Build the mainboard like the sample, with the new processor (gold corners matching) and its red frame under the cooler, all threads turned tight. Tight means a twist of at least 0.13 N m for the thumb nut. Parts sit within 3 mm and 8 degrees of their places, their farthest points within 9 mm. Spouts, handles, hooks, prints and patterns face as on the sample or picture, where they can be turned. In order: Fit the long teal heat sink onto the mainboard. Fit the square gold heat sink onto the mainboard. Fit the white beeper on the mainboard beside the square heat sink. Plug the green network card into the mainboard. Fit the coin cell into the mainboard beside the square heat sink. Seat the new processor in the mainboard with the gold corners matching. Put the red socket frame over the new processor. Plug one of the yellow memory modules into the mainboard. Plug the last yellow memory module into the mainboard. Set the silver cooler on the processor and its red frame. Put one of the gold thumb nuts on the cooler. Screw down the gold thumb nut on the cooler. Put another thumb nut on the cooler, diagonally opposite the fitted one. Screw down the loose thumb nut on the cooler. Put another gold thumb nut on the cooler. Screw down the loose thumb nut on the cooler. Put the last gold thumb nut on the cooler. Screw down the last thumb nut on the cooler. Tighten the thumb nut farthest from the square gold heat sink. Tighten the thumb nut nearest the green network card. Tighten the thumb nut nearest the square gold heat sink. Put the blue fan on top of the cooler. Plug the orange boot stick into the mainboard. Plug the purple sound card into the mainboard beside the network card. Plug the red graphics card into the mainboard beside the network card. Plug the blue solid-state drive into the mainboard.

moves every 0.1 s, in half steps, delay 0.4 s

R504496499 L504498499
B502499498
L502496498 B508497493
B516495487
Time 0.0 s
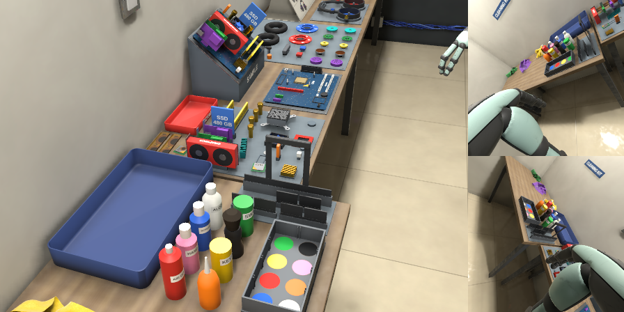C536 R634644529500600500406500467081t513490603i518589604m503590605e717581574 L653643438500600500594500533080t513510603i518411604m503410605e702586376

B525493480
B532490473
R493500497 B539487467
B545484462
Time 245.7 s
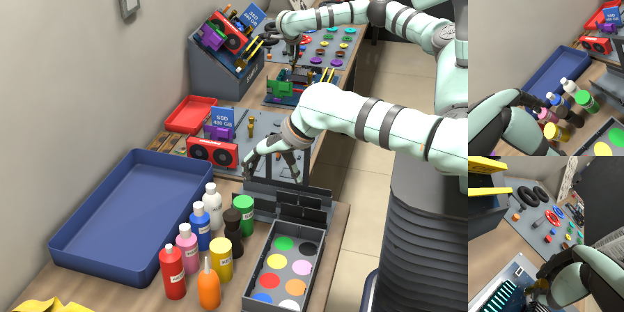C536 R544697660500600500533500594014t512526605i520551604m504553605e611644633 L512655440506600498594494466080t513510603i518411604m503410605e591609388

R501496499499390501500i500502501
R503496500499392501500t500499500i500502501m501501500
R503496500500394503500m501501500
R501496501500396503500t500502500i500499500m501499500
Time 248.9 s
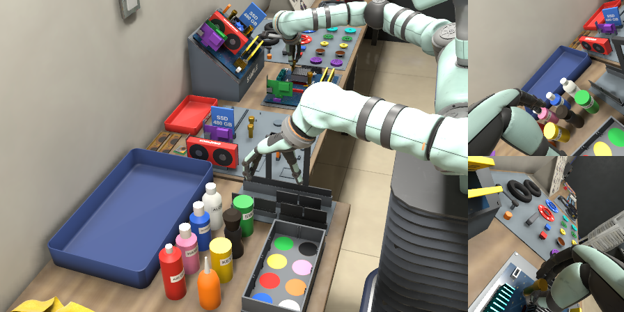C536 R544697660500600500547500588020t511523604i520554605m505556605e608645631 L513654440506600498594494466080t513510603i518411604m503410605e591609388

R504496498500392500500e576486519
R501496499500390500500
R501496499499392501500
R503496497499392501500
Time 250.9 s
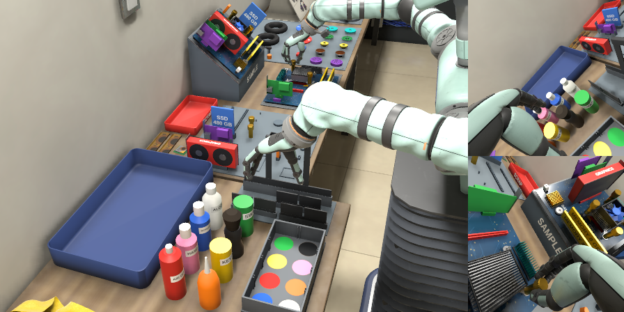C536 R544697660501600500400501510014t512524605i521549606m506553606e637644639 L513654440505600498594494466080t513510603i518411604m503410605e591609388

R503494503501608501500t500514495
R503496503500608500500t500512496i499495498m500492497
R503496503501608499500t500505499i500498499m500497499
R504494501501602499500t501500500i500501500m500501500e407500463
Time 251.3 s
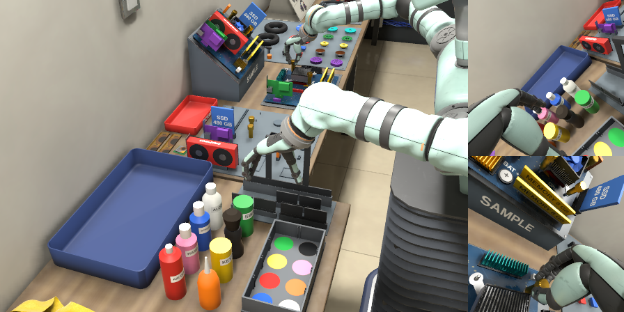C536 R544697660501600500439501579010t513528604i520547605m505552605e633642639 L512654440506600498594494466080t513510603i518411604m503410605e591609388

R506494500503534500500t500499500i500502500m500501500
R504496498503448500500t500499500i500502500m500502500
R506496500500404500500t500498500i500502500m500502500
R504496498499392501500t500496500i500504500m500504500
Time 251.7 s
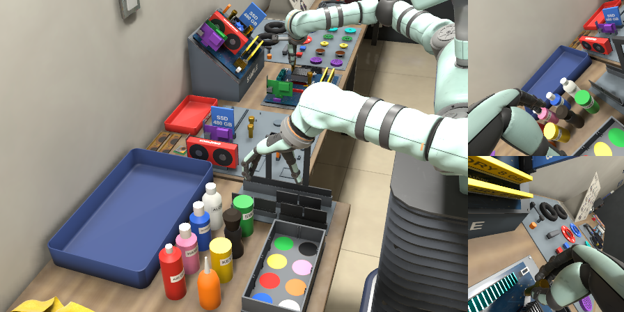C536 R544697660500600499517501599010t513527604i520547605m505552605e615645634 L512654440506600498594494466080t513510603i518411604m503410605e591609388

R503496497499390501500t500496500i499504500
R501496499501390501500
R501496499501390501500t500501500
R503496497499390501500t500501500i500503500
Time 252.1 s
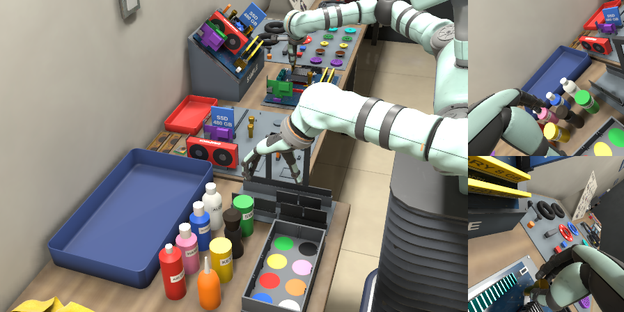C536 R544697660501600500500500600015t513525604i520550605m505554606e619644636 L512654440506600498594494466080t513510603i518411604m503410605e591609388

R503494500499390501500
R503494503500390503500t499502500i501499500m500497499
R503496503499392504500t499505500i501496500m500494499
R503496500499392504500
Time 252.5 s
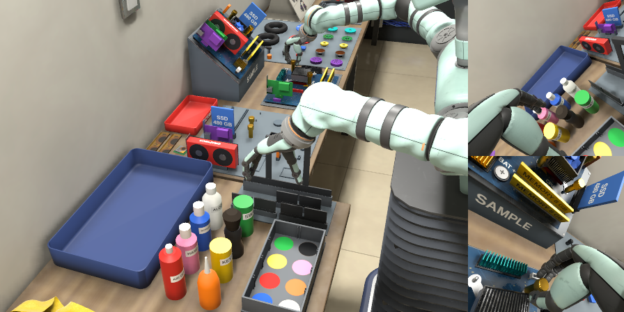C536 R544697660502600500427501568022t513522604i519554605m505557606e635643639 L512654440506600498594494466080t513510603i518411604m503410605e591609388

R501496499500392503500t500504500i500495500m500495500
R501496499499398501500t500499500i500495500m500498500
R501496496500464500500t500502500i499499500m501500500e457502488
R501496496501550499500t500508498i499497499m500498499
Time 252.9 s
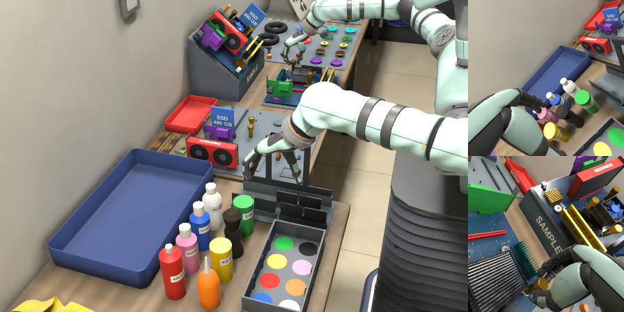C536 R545697660502600500400502493018t513524604i520554605m505555605e636647639 L512654440506600498594494466080t513510603i518411604m503410605e591609388

R504494498501598499500t501516496i499495498m500495498
R504494498501608501500t502517494i499493497m499493497
R500496497501606501500t504515495
R497496497500604503500t504516495i498491497m499491496
